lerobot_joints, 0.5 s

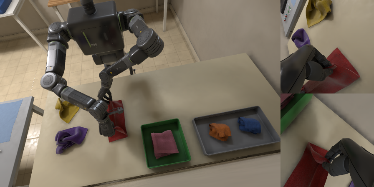R joints 78 8 -86 64 62 -77 60, 561 -1 94, -32 1 -95, 95 -5 -32, 2, tips 14 40 123, 18 58 125, 4 55 126, -12 50 122, -27 52 109. L joints 106 13 -126 116 61 -38 24, 364 -17 95, 28 26 -92, -6 96 26, 0, tips 16 -40 125, 21 -51 126, 2 -48 125, -13 -47 122, -28 -49 109. Torso joints 326. Base. Camera 824 210 910, -50 -2 -87, 14 99 -10
{"right_j1.pos": 78.4, "right_j2.pos": 8.2, "right_j3.pos": -85.6, "right_j4.pos": 63.7, "right_j5.pos": 61.7, "right_j6.pos": -77.4, "right_j7.pos": 60.3, "right_grip.pos": 2, "right_thumb_x.pos": 14.5, "right_thumb_y.pos": 40.0, "right_thumb_z.pos": 123.3, "right_index_x.pos": 17.6, "right_index_y.pos": 57.7, "right_index_z.pos": 125.2, "right_middle_x.pos": 3.7, "right_middle_y.pos": 55.4, "right_middle_z.pos": 125.5, "right_ring_x.pos": -12.3, "right_ring_y.pos": 50.5, "right_ring_z.pos": 121.5, "right_little_x.pos": -27.2, "right_little_y.pos": 52.4, "right_little_z.pos": 109.4, "left_j1.pos": 106.4, "left_j2.pos": 13.0, "left_j3.pos": -125.6, "left_j4.pos": 115.8, "left_j5.pos": 61.0, "left_j6.pos": -38.5, "left_j7.pos": 24.3, "left_grip.pos": 0, "left_thumb_x.pos": 16.0, "left_thumb_y.pos": -39.9, "left_thumb_z.pos": 124.6, "left_index_x.pos": 21.0, "left_index_y.pos": -50.6, "left_index_z.pos": 125.7, "left_middle_x.pos": 2.0, "left_middle_y.pos": -47.7, "left_middle_z.pos": 125.5, "left_ring_x.pos": -12.6, "left_ring_y.pos": -47.2, "left_ring_z.pos": 122.1, "left_little_x.pos": -27.7, "left_little_y.pos": -49.0, "left_little_z.pos": 108.8, "t1.pos": 325.6, "forward.pos": 0.0, "left.pos": 0.0, "turn_left.pos": 0.0}

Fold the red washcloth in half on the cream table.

{"right_j1.pos": 76.0, "right_j2.pos": 8.3, "right_j3.pos": -85.0, "right_j4.pos": 55.9, "right_j5.pos": 66.3, "right_j6.pos": -75.7, "right_j7.pos": 48.7, "right_grip.pos": 0, "right_thumb_x.pos": 19.1, "right_thumb_y.pos": 68.7, "right_thumb_z.pos": 109.0, "right_index_x.pos": 19.5, "right_index_y.pos": 39.7, "right_index_z.pos": 117.9, "right_middle_x.pos": 4.5, "right_middle_y.pos": 46.7, "right_middle_z.pos": 121.0, "right_ring_x.pos": -12.3, "right_ring_y.pos": 50.4, "right_ring_z.pos": 121.5, "right_little_x.pos": -27.1, "right_little_y.pos": 52.3, "right_little_z.pos": 109.4, "left_j1.pos": 96.7, "left_j2.pos": 5.2, "left_j3.pos": -118.7, "left_j4.pos": 104.4, "left_j5.pos": 68.4, "left_j6.pos": -51.5, "left_j7.pos": 16.0, "left_grip.pos": 0, "left_thumb_x.pos": 19.5, "left_thumb_y.pos": -72.9, "left_thumb_z.pos": 107.8, "left_index_x.pos": 18.9, "left_index_y.pos": -29.7, "left_index_z.pos": 115.8, "left_middle_x.pos": 4.8, "left_middle_y.pos": -38.8, "left_middle_z.pos": 119.9, "left_ring_x.pos": -12.4, "left_ring_y.pos": -46.6, "left_ring_z.pos": 121.9, "left_little_x.pos": -27.7, "left_little_y.pos": -49.0, "left_little_z.pos": 108.8, "t1.pos": 324.8, "forward.pos": 0.0, "left.pos": 0.0, "turn_left.pos": 0.0}
